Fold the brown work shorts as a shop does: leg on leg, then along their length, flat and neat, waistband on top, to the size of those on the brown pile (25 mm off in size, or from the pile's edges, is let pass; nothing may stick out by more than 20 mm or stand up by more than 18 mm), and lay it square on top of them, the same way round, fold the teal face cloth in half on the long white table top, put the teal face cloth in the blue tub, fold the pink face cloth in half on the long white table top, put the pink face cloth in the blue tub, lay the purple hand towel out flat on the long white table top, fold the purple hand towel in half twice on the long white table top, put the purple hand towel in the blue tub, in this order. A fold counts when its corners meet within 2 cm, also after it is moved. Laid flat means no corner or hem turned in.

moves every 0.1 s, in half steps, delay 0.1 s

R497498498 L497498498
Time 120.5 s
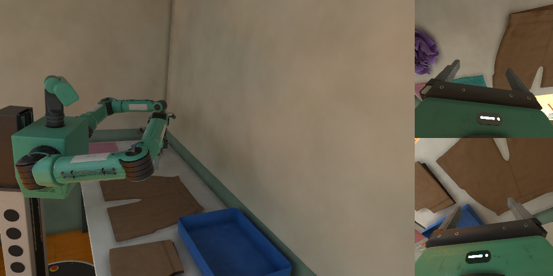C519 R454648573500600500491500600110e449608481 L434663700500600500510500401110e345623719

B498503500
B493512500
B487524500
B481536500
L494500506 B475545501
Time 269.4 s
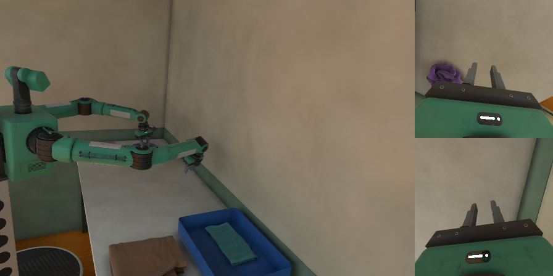C519 R485686648474591534567492574033e433636564 L408683715509599511435514426032e308623710

B500517508
B500509504
hold
hold
hold
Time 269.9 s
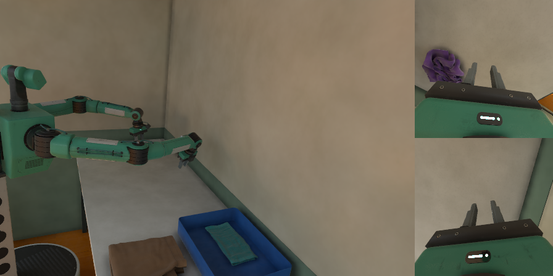C519 R479687656473591533566492575033e429636570 L400683721509599511436514424032e303623714

hold
hold
hold
hold
hold
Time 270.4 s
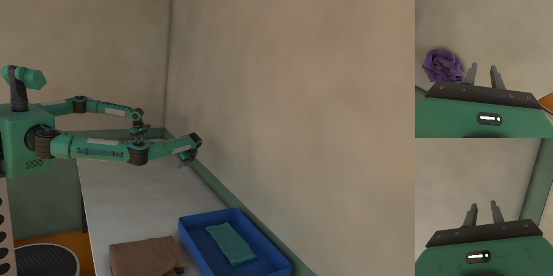C519 R479687656473590533566492575033e429636570 L400683722509599511436514424032e302623714

R480498501498502499508 L493496504500502500508
R458498504495502497500 L488494511498502500500
R436496507493504496500 L486490518498504500500
R420496511492506494500 L483490523499506502500
R407500514490506494500 L482490527497506503500
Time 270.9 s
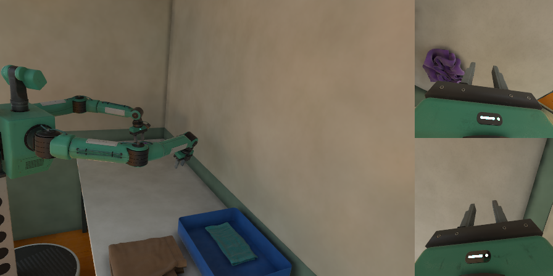C519 R470687657476592530568493573041e430635562 L399682724508599510434513426040e301623716

R401500517488506495500 L480488529497506503500
R400500522488508495500 L480488529497506503500
R401500524490508492500 L480488529497506503500
R403502523488506493500 L480490527499506502500
R403500525488506495500e501488531 L479490525499506502500
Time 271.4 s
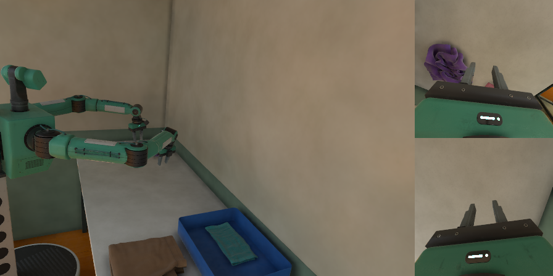C519 R444688663485596522572496569041e430633561 L394679732506600506430509429040e298623718

R404500527488508495500e499488539 L480490527497506503500
R406502529488508495500e498488550 L480490527497506503500
R408504530488506493500 L481490525497508503500
R409502532490506492500 L482490527497508503500
R409502534490508494500 L480492527499506502500
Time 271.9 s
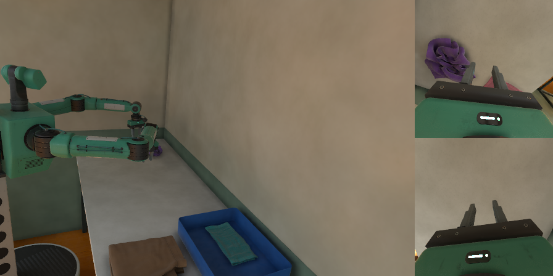C519 R419689671492599512577498564041e429629573 L390677740503600503425504434040e296622719

R412502535488508495500 L479492525499506502500
R412502537488506493500 L479492525497506503500
R415502539490506492500 L479492525497506503500
R415502541491508496500e474492582 L481492525499506502500
R416502545493508498500e470492583 L481492525500506502500e503494495
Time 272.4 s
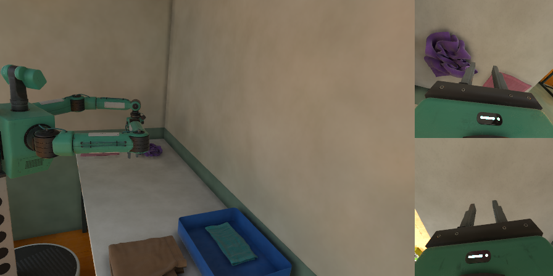C519 R396690681499600502581500559041e424627594 L385675747501600500421501438040e295623720

R415502547498506499500 L481492525500506500500
R413504550500506500500 L481492525500504500500
R414506551500508500500 L481496523500504500500
R415506555500508500500 L483494523500506500500
R415506557502506500500 L481492523
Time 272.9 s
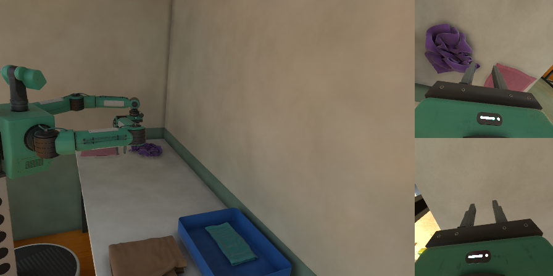C519 R373692695500600499585500553041e414628615 L381674754500600500418500443040e293621722

R415508557502506500500 L481492523500504500500
R417508559500506500500 L483494523500506500500
R420510560500506500500 L484496520
R425512563502508500500 L482496521502504500500
R429512564502508500500 L482496519502506500500
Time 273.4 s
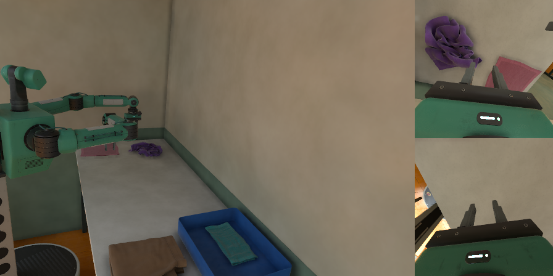C519 R351695712500600499588500548041e397631636 L376673761500600500416500446040e291621723

R434512567502506500500 L483496516500506500500
R438516568502506500500 L483496516500504500500
R444522569502506500500 L483498514500504500500
R447528570502506500500 L482498512500506500500
R453532569502506500500 L483498508500506500500
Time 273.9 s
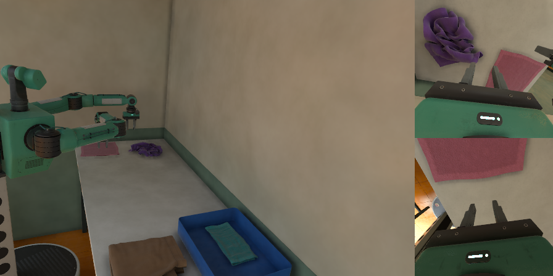C519 R334700731500600500591500542041e374635651 L372673766500600500413500450040e288621725

R459534561502506501500 L485498506500506500500
R470526548 L487498505
R481518533502502500500 L492498502
R494508516
L499496496502502500500
